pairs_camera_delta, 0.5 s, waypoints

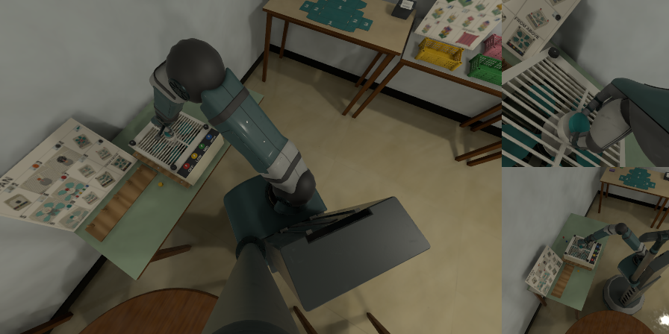R -397 -166 800, 0 36 93, -83 -52 20, 19, tips 14 23 124, 15 69 125, 6 45 63. Base. Camera 1573, 0 -36 -93

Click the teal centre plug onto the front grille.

position x=+0 y=+0 z=+1 grip=+7 thumb thumb_x=+0 thumb_y=-6 thumb_z=+0 index index_x=+0 index_y=+6 index_z=+0 middle middle_x=+0 middle_y=+0 middle_z=+0 | base forward=+0 left=+0 turn_left=+0.0
